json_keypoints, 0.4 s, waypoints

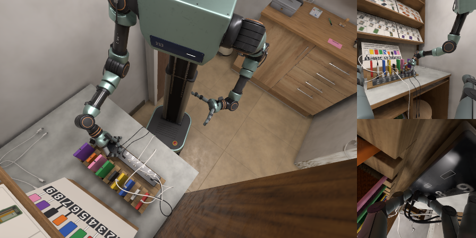R 521 -151 915, 21 64 -74, -89 -18 -42, 57, tips 0 -18 143, 12 104 128, -12 9 143. L 166 170 1047, 56 -80 20, -81 -58 -5, 126, tips 0 96 132, 12 -103 128, -12 -103 128. Base. Camera 666 128 1848, -44 -3 -90, -32 94 12
{"right": {"points": [495.2, -228.4, 1003.8, 555.2, -144.3, 931.6, 486.4, -158.5, 899.2], "thumb": [0.0, -18.1, 143.2], "index": [11.5, 103.6, 128.2], "middle": [-11.5, 9.2, 142.9]}, "left": {"points": [98.6, 266.8, 1022.9, 106.3, 128.1, 1043.6, 225.3, 212.6, 1050.3], "thumb": [0.0, 96.1, 132.4], "index": [11.5, -103.3, 128.0], "middle": [-11.5, -103.3, 128.0]}, "base": [0.0, 0.0, 0.000]}

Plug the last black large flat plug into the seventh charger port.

{"right": {"points": [493.9, -228.7, 1002.5, 559.5, -143.5, 932.7, 479.0, -160.2, 895.1], "thumb": [0.0, -20.6, 145.6], "index": [11.5, 103.6, 128.3], "middle": [-11.5, 30.7, 148.0]}, "left": {"points": [98.3, 266.7, 1023.1, 106.0, 128.0, 1043.6, 224.9, 212.5, 1050.4], "thumb": [0.0, 96.0, 132.5], "index": [11.5, -103.4, 127.9], "middle": [-11.5, -103.4, 127.9]}}
